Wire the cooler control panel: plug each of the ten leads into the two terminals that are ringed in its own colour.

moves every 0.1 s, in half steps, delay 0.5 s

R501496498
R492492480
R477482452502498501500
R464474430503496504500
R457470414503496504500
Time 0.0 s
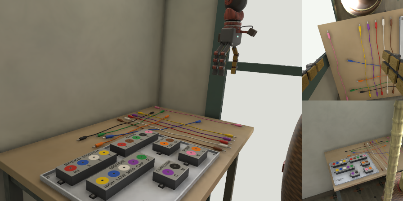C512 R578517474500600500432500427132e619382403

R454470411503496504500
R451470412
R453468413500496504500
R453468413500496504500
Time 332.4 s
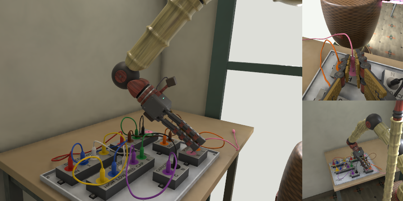C512 R535559398576561479474500403010e554441393

R494500503503500515500
R492498503507500526500
R491498504508500531500
R494498503510500532500
R494498503509500534500
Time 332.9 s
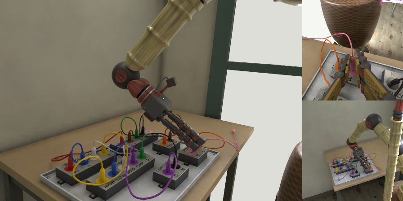C512 R535559398576562480474500403010e554441393

R495500502509500534500
R497500501509500534500
R499500502508500531500
R500498500506500519500
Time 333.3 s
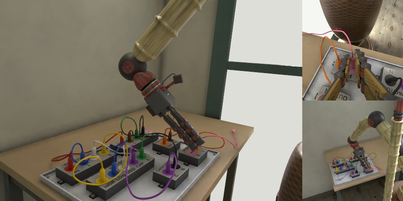C512 R534559398566573482475500403010e560434392

hold
R499496502499500502500
hold
hold
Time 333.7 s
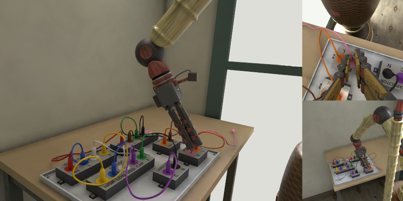C512 R533559398547588488475500403010e572423389

Re486498502
hold
R501498498503500499500
R503500499
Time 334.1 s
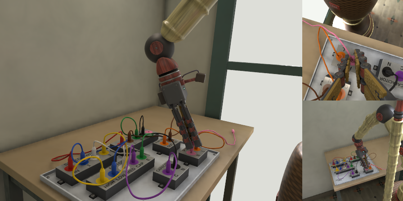C512 R533559398540591490475500403010e576420388

R504506497
R505512498
R505514498
R505516498
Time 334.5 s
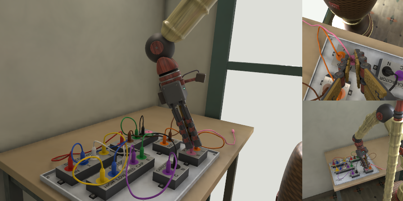C512 R533559398539591489475500403009e576420388

hold
R507510499
hold
hold
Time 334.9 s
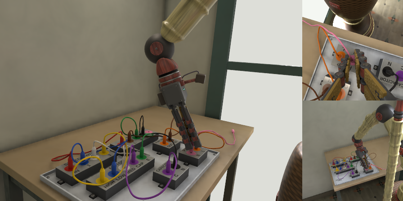C512 R533560398539591491475501403009e575420387

R508510497
R508512497
hold
hold
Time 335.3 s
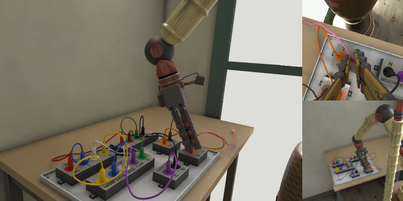C512 R533561398539591491475501403009e575421388

R505504498
R503498499
R502496501
hold
hold
R503496499500500500512
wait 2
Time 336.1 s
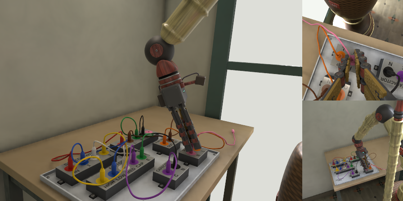C512 R533561398539591491475501403009e575421388

hold
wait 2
R502496501
hold
R494496503
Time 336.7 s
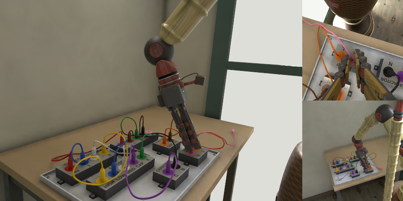C512 R533561398540591491475501403010e575421388

R479492505
R477492506
R489496503
hold
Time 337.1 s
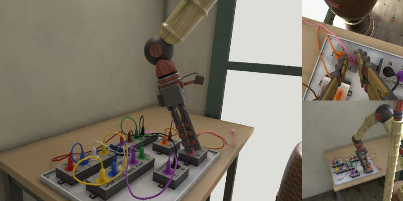C512 R532561398540591490475501403022e575421388

R504496500
hold
hold
hold
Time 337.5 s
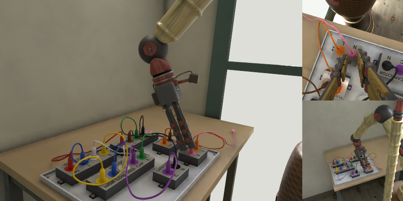C512 R528560399540591490475501403022e573422388

R504496502
R505496503
hold
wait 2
R486462506501502503500
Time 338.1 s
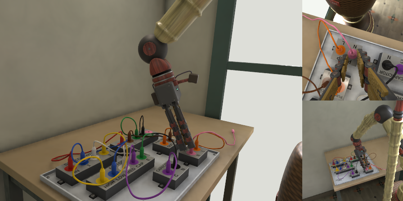C512 R528560399540591490475501403022e573422388

R472426510502504505500
R486404518507516522500
R514402525514530539500
R548412543519546541500
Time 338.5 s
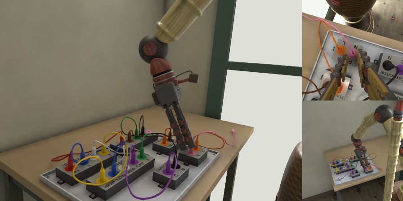C512 R529560400540591490475501403022e573422388

R572438560518560534500
R581468574514568521500
R582486581511572510500
R583496584509572505500
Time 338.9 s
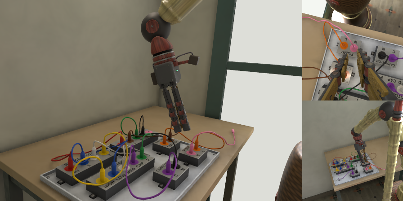C512 R525545403528595491466501406022e582415387

R587498584508572502500
R591498585507572499500e529492504
R590498587507570499500e521494507
R588500586508570497500e516496508
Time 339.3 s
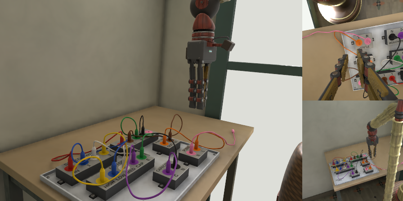C512 R541533416503600497427500431022e613402383

R588500586509572496500e510500512
R587504588509572496500e502502522
R585514587509570496500e494504533
R581532583510566494500e484510548
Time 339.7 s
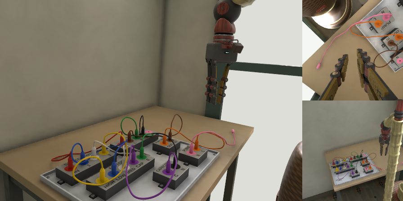C512 R559533435499600500402499479022e624400383

R575552577509562491500e476516564
R561568565508552493500e468524576
R547578549508538493500e467528577
R534570531506526492500e469528568
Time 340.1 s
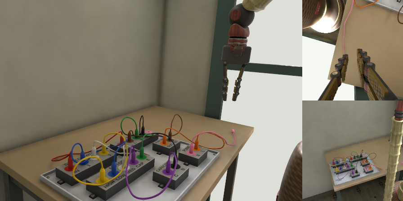C512 R578534454501600505405500533022e627400385

R519554519505516496500e475524552
R509528509504508497500e484514530
Re491508513
R501498498
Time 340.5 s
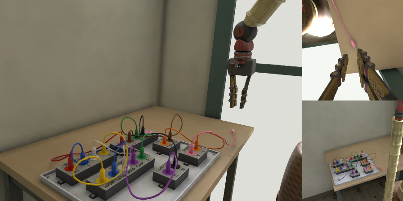C512 R593547469508599508428500569022e624403397

hold
hold
hold
R500498500
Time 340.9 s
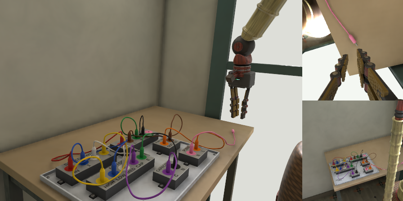C512 R597557473512599509436501577022e619407408

R498498499
hold
hold
hold
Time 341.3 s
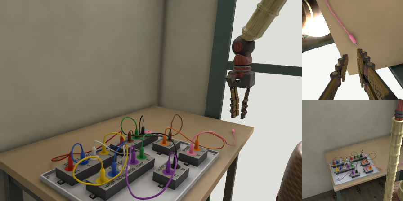C512 R597557473512599510436500576022e619408408

R497504492498488504500
R493512487495476504500
R490518484495470506500
R489520483494466508500
R490520481492464507500
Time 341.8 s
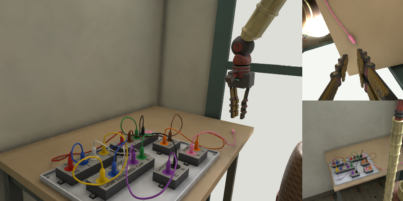C512 R596557473512599510435501576022e619408408

R490518481491464504500
R490518481491466504500
R488520485493468505500
R491524486493472505500
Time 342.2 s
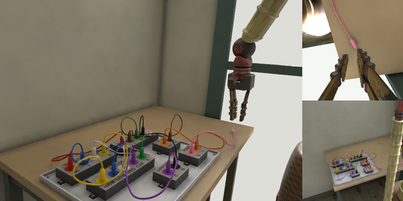C512 R595560471508599508425500566022e619408409

R494528490494480503500
R498526495497490501500
R502522496
R502512496
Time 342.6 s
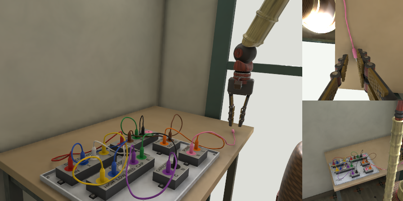C512 R592565467503600503410501544022e618410412

hold
R501502498500500500478
hold
hold
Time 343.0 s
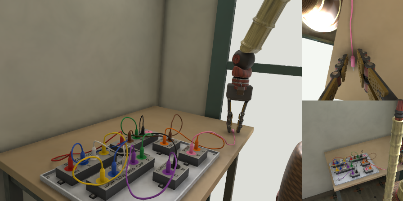C512 R590571466500600499404501529022e615413417

hold
R504502497
hold
hold
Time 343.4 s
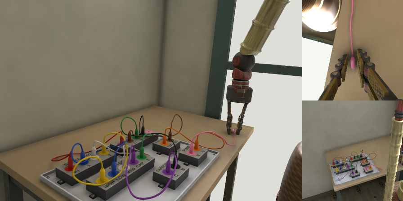C512 R590572466500600500404500529021e615413418

hold
hold
hold
hold
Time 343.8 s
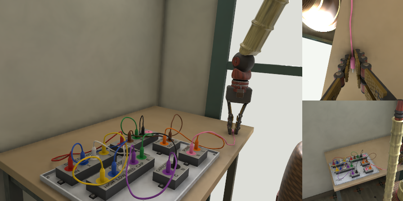C512 R590572466500600500404500529010e615413418

hold
R497460496497494501500
R492420494493486501500
R487388495492480503500
